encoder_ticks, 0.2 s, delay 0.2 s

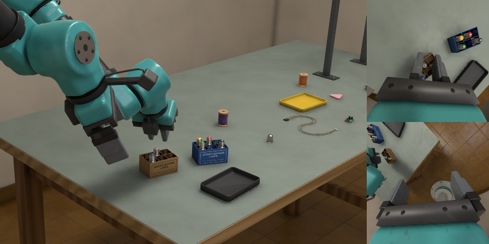R joints -3 10 131 -47 17 -120, 535 -286 246, 46 12 -88, -27 -93 -26, 94. L joints -24 61 86 -68 57 -57, 755 16 94, 36 43 -83, 78 -63 1, 23. Camera 214 -1195 675, 41 83 -39, 90 -43 4
2010,2162,3535,1518,2247,685,94,1772,2736,3027,1272,2693,1405,23

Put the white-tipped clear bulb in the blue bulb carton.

2010,2162,3536,1517,2247,686,94,1772,2741,3036,1267,2690,1425,23
